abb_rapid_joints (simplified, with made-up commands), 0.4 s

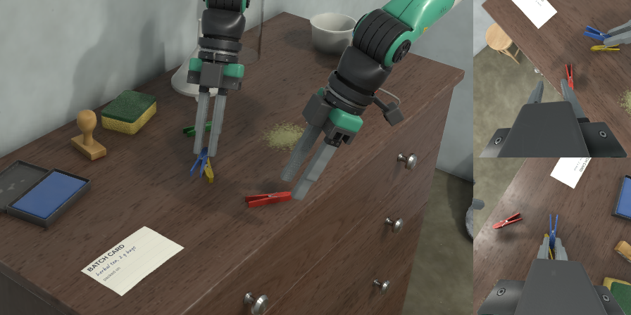R joints -33 -8 74 -3 -40 6, 255 -42 830, 39 21 -90, 50 -87 1, 11. L joints -5 -16 87 15 -49 -34, 248 131 848, 36 -22 -90, -52 -85 0, 36. Torso joints 562. Base. Camera 1001 659 1490, -64 -54 -55, -67 74 5
T_ROB_R: MoveAbsJ [-33.4,-8.0,74.5,-3.2,-40.4,5.6], v10, fine, tool0;
T_ROB_R: g_MoveTo 11.0;
T_ROB_L: MoveAbsJ [-5.2,-15.9,86.7,14.6,-48.8,-33.8], v10, fine, tool0;
T_ROB_L: g_MoveTo 36.0;
Set_torso [561.8];
Set_base [0.0,0.0,0.0];

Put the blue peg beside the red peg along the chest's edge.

T_ROB_R: MoveAbsJ [-58.7,-11.7,77.3,-8.9,-40.2,18.5], v300, fine, tool0;
T_ROB_R: g_MoveTo 8.2;
Set_base [-0.1,0.2,0.0];
